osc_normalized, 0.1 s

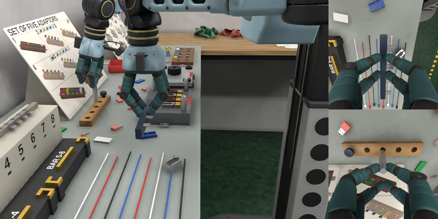R 574 70 101, 24 0 -97, 0 100 0, 7, tips 18 -12 129, 19 11 130, -19 7 128, -19 -3 128. L 355 349 135, 0 0 -100, -100 1 0, 5, tips 18 11 130, 19 -11 130, -19 -11 130, -19 11 130. Base. Camera 250 968 392, 10 -92 -39, -99 -10 -2

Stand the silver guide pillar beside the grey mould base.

[-0.050, 0.023, 0.060, 0.000, 0.000, 0.000, 1.00, 0.000, 0.000, 0.000, 0.000, 0.000, 0.000, 0.000, 0.000, 0.000, 0.000, 0.000, 0.000, 0.000, 0.000, 0.000, 0.000, 0.000, 0.000, 1.00, 0.000, 0.000, 0.000, 0.000, 0.000, 0.000, 0.000, 0.000, 0.000, 0.000, 0.000, 0.000, 0.000, 0.000, 0.000]
